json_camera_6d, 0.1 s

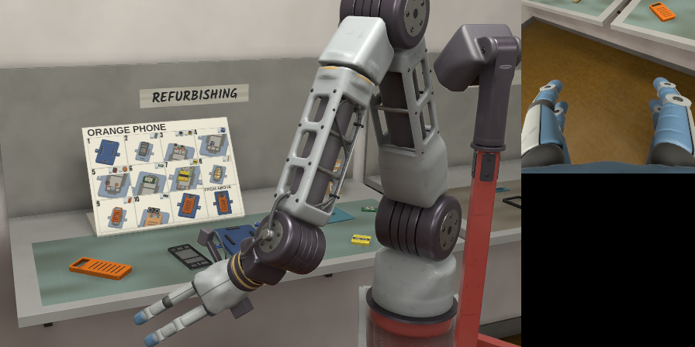R -130 225 1037, -68 51 53, 55 -13 82, 126, tips 18 -74 147, 18 74 147, -18 74 147, -18 -74 147. Base. Camera 661, 1 -96 -29
{"arm": {"position": [-0.130, 0.225, 1.037], "rotation": [-0.485, -0.853, 0.194, 0.551, -0.126, 0.825], "gripper": 0.126, "thumb": [0.018, -0.074, 0.147], "index": [0.018, 0.074, 0.147], "middle": [-0.018, 0.074, 0.147], "ring": [-0.018, -0.074, 0.147]}, "base": [0.000, 0.000, 0.000]}

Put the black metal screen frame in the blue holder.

{"arm": {"position": [-0.130, 0.246, 1.044], "rotation": [-0.486, -0.852, 0.193, 0.551, -0.127, 0.824], "gripper": 0.126, "thumb": [0.018, -0.074, 0.147], "index": [0.018, 0.074, 0.147], "middle": [-0.018, 0.074, 0.147], "ring": [-0.018, -0.074, 0.147]}, "base": [0.000, 0.000, 0.000]}
